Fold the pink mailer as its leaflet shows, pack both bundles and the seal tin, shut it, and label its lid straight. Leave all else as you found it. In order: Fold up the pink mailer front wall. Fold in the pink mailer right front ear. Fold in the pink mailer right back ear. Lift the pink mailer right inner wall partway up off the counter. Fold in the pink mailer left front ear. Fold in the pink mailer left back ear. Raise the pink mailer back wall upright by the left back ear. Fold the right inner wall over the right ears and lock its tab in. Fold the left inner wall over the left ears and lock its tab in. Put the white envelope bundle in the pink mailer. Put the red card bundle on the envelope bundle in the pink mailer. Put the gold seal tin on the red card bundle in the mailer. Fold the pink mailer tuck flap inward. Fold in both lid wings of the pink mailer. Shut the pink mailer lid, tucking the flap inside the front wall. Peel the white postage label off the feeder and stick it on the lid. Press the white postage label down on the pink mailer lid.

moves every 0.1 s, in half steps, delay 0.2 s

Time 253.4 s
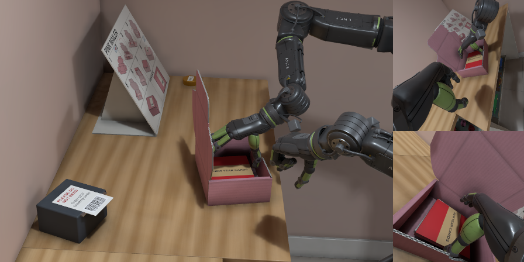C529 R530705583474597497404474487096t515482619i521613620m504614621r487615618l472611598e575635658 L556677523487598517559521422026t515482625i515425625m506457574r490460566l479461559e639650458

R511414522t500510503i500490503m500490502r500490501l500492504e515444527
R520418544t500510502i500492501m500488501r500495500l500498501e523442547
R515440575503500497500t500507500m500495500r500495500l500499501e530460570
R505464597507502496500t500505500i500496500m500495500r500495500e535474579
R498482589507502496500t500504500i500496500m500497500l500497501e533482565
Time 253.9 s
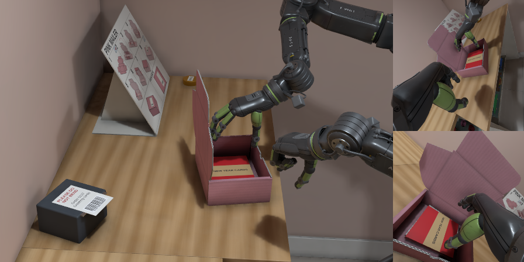C529 R532689587474597497404474487089t515494624i521598626m504598625r487598621l472597606e578624665 L556677523487598517559521422026t515482625i515425625m506457574r490460566l479461559e639650458

R495490566505502494500i500499500m500498500
R496492556505502494500t500511501i500495501m500496500r500499500
R498492555505502496500t500503500i500499500m500499500
R496492556503502497500t500509500i500495500m500497500
R496492556503502497500t500495499i500501499m500501500
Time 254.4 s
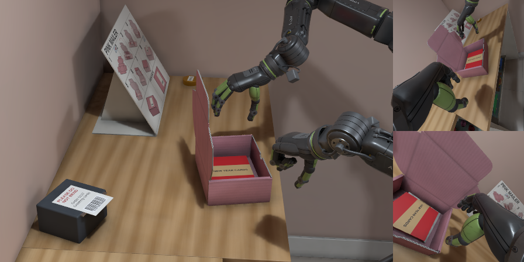C529 R531683608479598502403479488075t515502625i521593626m504592625r487593621l473591609e587620682 L556677523487598517559521422026t515482625i515425625m506457574r490460566l479461559e639650458

R497492557505502496500e524496530
R497494559505502496500e526496532
R494492575505502496500e536500543
R493494594507504496500e545504551
R496498602507504496500e550510554
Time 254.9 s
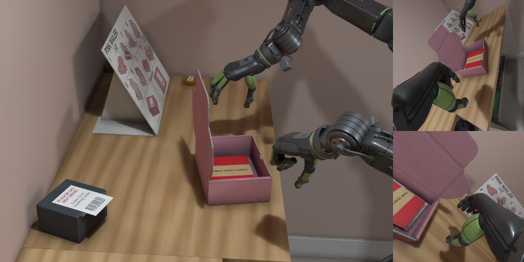C529 R530682624482598507402483488075t515502624i521592625m504592625r487593621l473591609e594620692 L556676523487598517559521422026t515482625i515425625m506457574r490460566l479461559e639650458

R499504599505502496500e551516551
R499508592505502496500e547518544
R500512590505502496500e545520538
R502514587505502496500e544522535
R502514587e543522531
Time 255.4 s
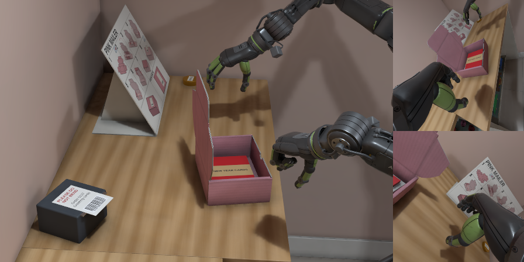C529 R529682650487598512401488490076t515501624i521592625m504592625r487593621l473591609e608623706 L556676523487598517559521422026t515482625i515425625m506457574r490460566l479461559e639650458

R502514587503502497500
R502514587505502496500
R502514587
R501514585504502499500
R502514587505502496500
